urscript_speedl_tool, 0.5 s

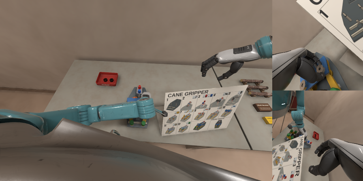R 317 313 276, 0 100 1, -89 0 45, 44, tips 15 17 124, 24 76 125, 7 76 125. L 58 553 253, 0 100 0, -6 0 -100, 23, tips 15 -27 124, 24 -66 125, 6 -64 125. Base. Head 16 57. Camera 1425, 0 84 54, 100 0 0

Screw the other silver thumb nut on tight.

speedl(in_tool([0.000, 0.000, 0.000, 0.00, 0.00, 0.00]), a=5) # right
rq_move(139) # right
set_thumb([0.000, 0.000, 0.000]) # right
set_index([0.000, 0.000, 0.000]) # right
set_middle([0.000, 0.000, 0.000]) # right
speedl(in_tool([0.002, 0.000, 0.002, -0.01, 0.01, 1.77]), a=5) # left
rq_move(234) # left
set_thumb([0.000, 0.000, 0.000]) # left
set_index([0.000, 0.000, 0.000]) # left
set_middle([0.000, 0.000, 0.000]) # left
set_base([0.000, 0.000, 0.000])
set_head([0.00, 0.00])
